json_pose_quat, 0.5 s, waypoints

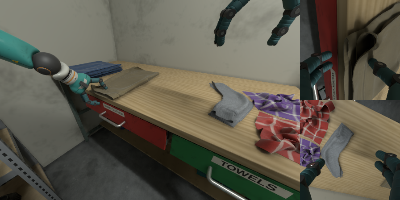R 559 32 1060, 16 7 -98, -43 91 0, 99, tips 0 -59 145, 12 58 147, -12 57 147. L 439 542 808, 65 1 -76, 76 0 65, 70, tips 0 45 145, 12 -43 147, -12 -43 147. Base. Head 35 30. Camera 182 52 1061, 71 50 -50, 57 -82 0
{"right": {"position": [0.559, 0.032, 1.060], "rotation": [0.085, -0.217, 0.972, 0.020], "gripper": 0.099, "thumb": [0.000, -0.059, 0.145], "index": [0.012, 0.058, 0.147], "middle": [-0.012, 0.057, 0.147]}, "left": {"position": [0.439, 0.542, 0.808], "rotation": [0.240, 0.661, 0.666, 0.248], "gripper": 0.070, "thumb": [0.000, 0.045, 0.145], "index": [0.012, -0.043, 0.147], "middle": [-0.012, -0.043, 0.147]}, "base": [0.000, 0.000, 0.000], "head": [0.610, 0.523]}

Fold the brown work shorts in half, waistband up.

{"right": {"position": [0.559, 0.033, 1.060], "middle": [-0.012, 0.058, 0.147]}, "left": {"position": [0.425, 0.542, 0.806], "rotation": [0.236, 0.663, 0.667, 0.245], "gripper": 0.069, "thumb": [0.000, 0.042, 0.146], "middle": [-0.012, -0.043, 0.146]}}
